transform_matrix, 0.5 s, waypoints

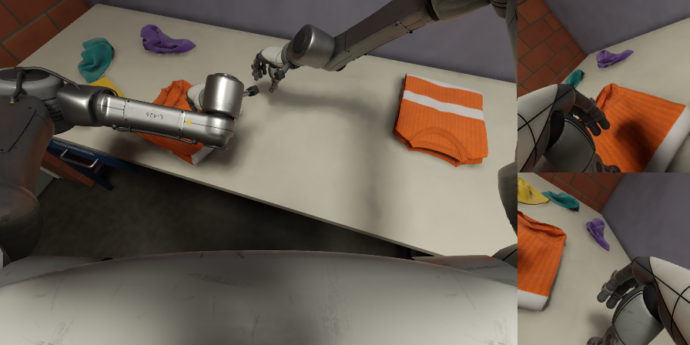R 718 -20 934, 14 12 -98, 76 63 18, 48, tips 13 19 134, 25 83 135, 6 83 135, -12 84 131. L 580 149 932, 14 11 -98, -76 -62 -18, 50, tips 13 -18 134, 24 -84 135, 6 -84 135, -11 -85 132. Base. Head 0 62. Camera 120 1 1430, 47 0 -89, 0 -100 0
right matrix: -0.638 0.757 0.138 0.718 0.770 0.628 0.115 -0.020 0.001 0.180 -0.984 0.934; gripper: 0.048; thumb: 0.013 0.019 0.134; index: 0.025 0.083 0.135; middle: 0.006 0.083 0.135; ring: -0.012 0.084 0.131
left matrix: 0.632 -0.763 0.138 0.580 -0.775 -0.622 0.111 0.149 0.001 -0.177 -0.984 0.932; gripper: 0.050; thumb: 0.013 -0.018 0.134; index: 0.024 -0.084 0.135; middle: 0.006 -0.084 0.135; ring: -0.011 -0.085 0.132
base: 0.000 0.000 0.000
head: -0.002 1.083

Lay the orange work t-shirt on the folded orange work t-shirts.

right matrix: -0.638 0.758 0.138 0.719 0.770 0.627 0.117 -0.022 0.002 0.180 -0.984 0.934; gripper: 0.049; thumb: 0.014 0.019 0.134; ring: -0.012 0.083 0.131
left matrix: 0.632 -0.763 0.137 0.581 -0.775 -0.622 0.112 0.148 0.000 -0.177 -0.984 0.932; ring: -0.011 -0.085 0.131
base: -0.014 -0.115 0.259
